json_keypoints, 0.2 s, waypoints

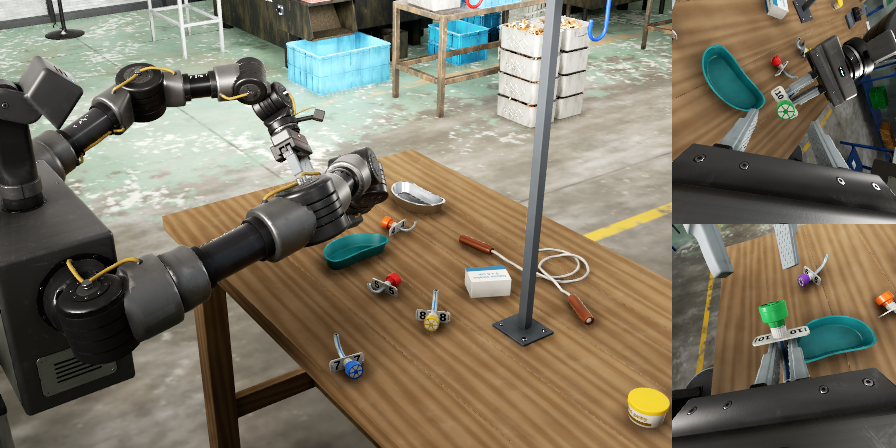R 680 92 926, 0 71 -71, 100 0 0, 13. L 681 169 994, 0 -71 -71, -70 -50 50, 70. Base. Camera -196 -1289 1749, 49 75 -45, 83 -55 -2
{"right": {"points": [680.3, 7.6, 1011.3, 663.7, 92.3, 926.3, 696.4, 92.5, 926.4]}, "left": {"points": [680.4, 253.9, 1078.4, 649.2, 146.3, 1016.1, 712.6, 191.7, 971.1]}, "base": [0.0, 0.0, 0.000]}

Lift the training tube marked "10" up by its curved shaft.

{"right": {"points": [680.3, 7.1, 1011.0, 670.0, 91.8, 926.0, 690.0, 91.8, 926.1]}, "left": {"points": [680.6, 251.4, 1076.7, 657.3, 149.4, 1008.8, 705.1, 183.8, 974.8]}}
